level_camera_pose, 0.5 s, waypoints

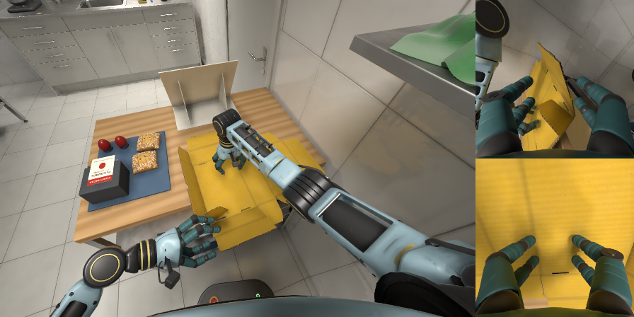R -31 586 420, 0 100 0, -95 0 -31, 53, tips 18 -36 131, 19 33 131, -19 35 131, -19 -33 131. L -71 503 130, 85 41 34, -18 82 -54, 64, tips 19 40 131, 19 -40 131, -19 -40 131, -19 40 131. Base. Head -6 52. Camera 1510, 0 79 61, 100 0 0
R492647355500600500405500469053t500500500i500500500m500500500r500500500 L482626282585541534482582446064t500500500i500500500m500500500r500500500 B500500500 E500500

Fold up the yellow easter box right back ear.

R506634347480598492408478468050t500502500i500501500m500499500 L461625297576560526460574445064i500499500m500499500r500501500
